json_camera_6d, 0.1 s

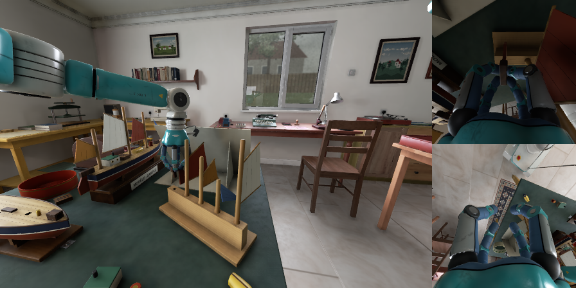R 228 -79 116, 0 96 27, -81 -16 56, 34, tips 0 -24 123, 23 0 123, 0 23 123, -23 0 123. L -130 75 528, -4 97 22, 99 1 11, 13, tips 0 12 120, 14 0 122, 0 -15 122, -14 0 121. Base. Head 25 15. Camera 360, 0 -96 -27
{"right": {"position": [0.228, -0.079, 0.116], "rotation": [-0.585, 0.220, -0.780, -0.811, -0.162, 0.562], "gripper": 0.034, "thumb": [0.000, -0.024, 0.123], "index": [0.023, 0.000, 0.123], "middle": [0.000, 0.023, 0.123], "ring": [-0.023, 0.000, 0.123]}, "left": {"position": [-0.130, 0.075, 0.528], "rotation": [-0.107, -0.225, 0.968, 0.993, 0.013, 0.113], "gripper": 0.013, "thumb": [0.000, 0.012, 0.120], "index": [0.014, 0.000, 0.122], "middle": [0.000, -0.015, 0.122], "ring": [-0.014, 0.000, 0.121]}, "base": [0.000, 0.000, 0.000], "head": [0.443, 0.269]}

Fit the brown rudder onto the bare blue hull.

{"right": {"position": [0.228, -0.079, 0.115], "rotation": [-0.585, 0.220, -0.780, -0.811, -0.162, 0.562], "gripper": 0.034, "thumb": [0.000, -0.023, 0.123], "index": [0.023, 0.000, 0.123], "middle": [0.000, 0.023, 0.123], "ring": [-0.023, 0.000, 0.123]}, "left": {"position": [-0.134, 0.060, 0.520], "rotation": [-0.151, -0.231, 0.961, 0.988, 0.001, 0.155], "gripper": 0.000, "thumb": [0.000, -0.014, 0.099], "index": [-0.023, 0.000, 0.087], "middle": [0.000, 0.023, 0.086], "ring": [0.022, 0.000, 0.088]}, "base": [0.000, 0.000, 0.000], "head": [0.443, 0.269]}
